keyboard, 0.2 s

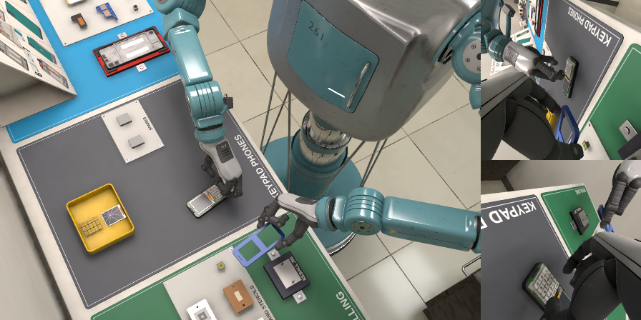R 8 1115 503, -23 96 -18, 62 0 -78, 24, tips 17 20 106, 17 74 107, 6 44 74. L 120 1058 372, -51 76 -40, 63 0 -78, 27, tips 14 -18 124, 15 -74 125, 6 -46 62. Base. Camera 1145, 5 89 46, 100 -5 0

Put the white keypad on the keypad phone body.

R> a18 r18 w23 k3 j4 z3 thumb -1 -2 0 index -1 1 0 L> a4 f1 w6 x15
